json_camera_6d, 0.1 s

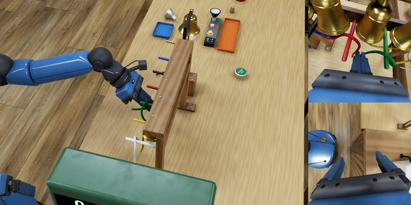R -377 244 1047, 32 37 87, 95 -14 -29, 94. L -11 10 1241, 66 61 43, -23 71 -67, 4. Camera 1926, 2 -68 -73
{"right": {"position": [-0.377, 0.244, 1.047], "rotation": [-0.014, -0.917, 0.399, 0.947, -0.140, -0.289], "gripper": 0.094}, "left": {"position": [-0.011, 0.010, 1.241], "rotation": [0.714, -0.342, -0.611, -0.228, 0.711, -0.665], "gripper": 0.004}}

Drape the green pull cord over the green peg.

{"right": {"position": [-0.377, 0.244, 1.047], "rotation": [-0.014, -0.917, 0.398, 0.947, -0.140, -0.289], "gripper": 0.094}, "left": {"position": [-0.010, 0.013, 1.245], "rotation": [0.701, -0.353, -0.620, -0.228, 0.712, -0.664], "gripper": 0.000}}
